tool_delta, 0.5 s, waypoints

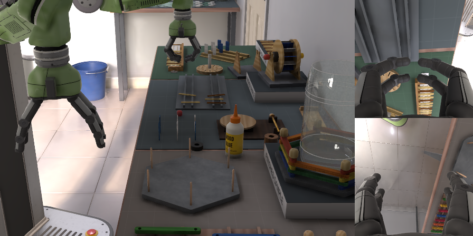R -223 374 793, 0 100 0, 99 0 11, 126, tips 18 -74 147, 18 74 147, -18 74 147, -18 -74 147. L 15 442 1565, 0 100 1, -100 0 10, 12, tips 18 14 130, 18 -14 131, -18 -15 131, -18 14 131. Base. Camera 503, 0 39 92, 100 1 0

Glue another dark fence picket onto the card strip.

R500500500 L609443499500501586499t500500500i500499500m500500500r500500500 B500500500
